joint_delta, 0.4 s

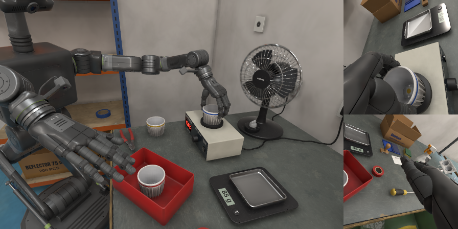R joints 104 51 -81 106 -118 67 -131, 595 -185 215, 20 4 -98, 96 19 20, 28, tips 55 104 74, 27 141 101, 4 153 102, -17 142 101, -40 122 85. L joints 89 45 -62 66 75 -68 -2, 683 326 148, 2 0 -100, -95 32 -2, 73, tips 15 -3 125, 21 -89 125, 3 -92 125, -13 -88 122, -27 -84 111. Torso joints 186. Camera 889 -369 512, -44 77 -47, 87 50 1

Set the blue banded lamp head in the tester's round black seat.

R501499500499501501499499t500500500i500503496m500500501r499503496l500500500 L497509482505510518500485t502444486i499534494m501521497r501509499l499497498 T499
